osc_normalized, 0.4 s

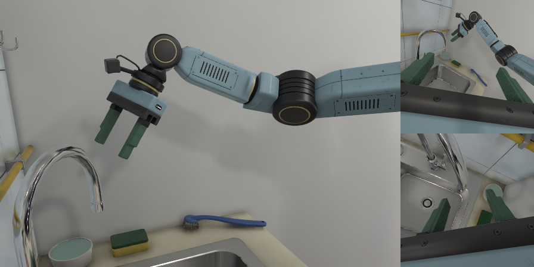R 634 -520 331, 56 6 -83, 52 -80 29, 65. L 336 -42 469, 40 -91 -7, -91 -41 10, 110. Camera 672 116 480, -32 -92 -22, -94 34 -5

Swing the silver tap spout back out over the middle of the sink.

[0.273, 0.110, -0.172, 0.010, -0.031, -0.006, 0.10, 0.000, 0.000, 0.000, 0.000, 0.000, 0.000, -1.00]
